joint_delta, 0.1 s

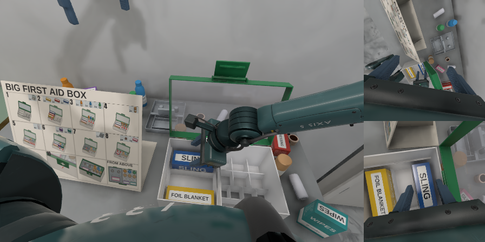R joints 105 7 -126 106 -97 26 -5, 381 94 111, 8 48 -87, 94 25 23, 53. L joints 151 49 -132 87 -55 101 -82, 431 334 445, 0 1 -100, 94 -34 0, 110. Torso joints 426. Base. Head 21 47. Camera 104 28 554, 64 24 -73, 36 -93 0

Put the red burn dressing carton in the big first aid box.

R555522540523601537444501 B500500500
